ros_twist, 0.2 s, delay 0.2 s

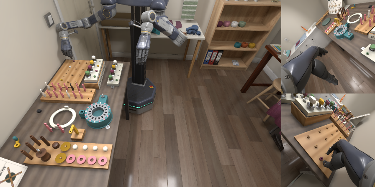R 438 -442 914, 0 0 -100, 85 53 0, 14, tips 15 27 125, 15 67 125, 7 43 74, -10 40 66, -22 39 59. L 560 203 1097, 0 0 -100, -100 0 0, 96, tips 15 12 123, 21 -106 124, 4 -106 125, -13 -107 122, -28 -104 102. Base. Camera 1361 421 1629, -67 -18 -72, -27 96 1

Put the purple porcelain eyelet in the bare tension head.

right_twist: {linear: {x: 0.001, y: 0.001, z: -0.003}, angular: {x: 0.00, y: 0.00, z: 0.00}}
right_gripper: {position: 0.013}
right_thumb: {thumb_x: 0.000, thumb_y: 0.000, thumb_z: 0.000}
right_index: {index_x: 0.000, index_y: 0.000, index_z: 0.000}
right_middle: {middle_x: 0.000, middle_y: 0.000, middle_z: 0.000}
right_ring: {ring_x: 0.000, ring_y: 0.000, ring_z: 0.000}
right_little: {little_x: 0.000, little_y: 0.000, little_z: 0.000}
left_twist: {linear: {x: 0.000, y: 0.000, z: 0.000}, angular: {x: 0.00, y: 0.00, z: 0.00}}
left_gripper: {position: 0.096}
left_thumb: {thumb_x: 0.000, thumb_y: 0.000, thumb_z: 0.000}
left_index: {index_x: 0.000, index_y: 0.000, index_z: 0.000}
left_middle: {middle_x: 0.000, middle_y: 0.000, middle_z: 0.000}
left_ring: {ring_x: 0.000, ring_y: 0.000, ring_z: 0.000}
left_little: {little_x: 0.000, little_y: 0.000, little_z: 0.000}
cmd_vel: {linear: {x: 0.000, y: 0.000}, angular: {z: 0.00}}
